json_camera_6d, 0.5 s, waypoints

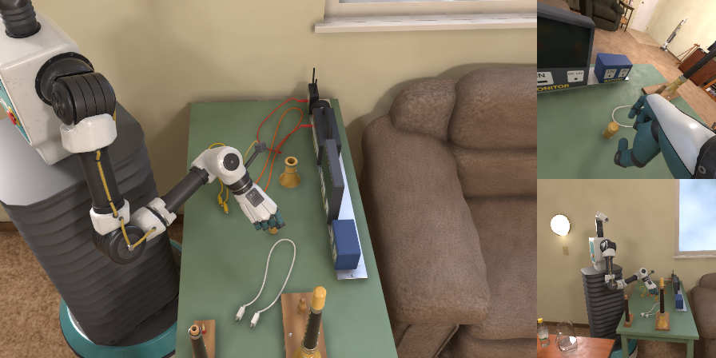R 0 110 1336, 13 54 83, 69 56 -47, 24, tips 16 19 107, 16 74 108, 6 44 74, -10 40 66, -22 39 59. Base. Camera 1922, 1 -65 -76
{"arm": {"position": [0.000, 0.110, 1.336], "rotation": [0.716, -0.634, 0.293, 0.686, 0.558, -0.467], "gripper": 0.024, "thumb": [0.016, 0.019, 0.107], "index": [0.016, 0.074, 0.108], "middle": [0.006, 0.044, 0.074], "ring": [-0.010, 0.040, 0.066], "little": [-0.022, 0.039, 0.059]}, "base": [0.000, 0.000, 0.000]}

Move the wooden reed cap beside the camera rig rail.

{"arm": {"position": [0.015, 0.122, 1.371], "rotation": [0.716, -0.634, 0.293, 0.685, 0.559, -0.467], "gripper": 0.025, "thumb": [0.016, 0.019, 0.107], "index": [0.016, 0.074, 0.108], "middle": [0.006, 0.044, 0.074], "ring": [-0.010, 0.040, 0.066], "little": [-0.021, 0.039, 0.059]}, "base": [0.000, 0.000, 0.000]}
